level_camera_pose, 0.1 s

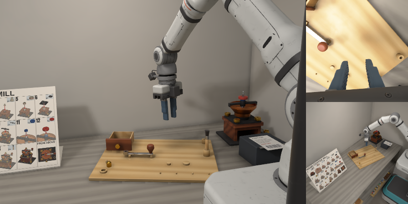R 53 338 1065, 5 100 -5, 72 -1 69, 31. Base. Camera 488, -1 26 97, 100 3 0
R513584516505600495572499569031 B500500500

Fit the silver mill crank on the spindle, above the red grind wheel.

R500588513503600497562500578031
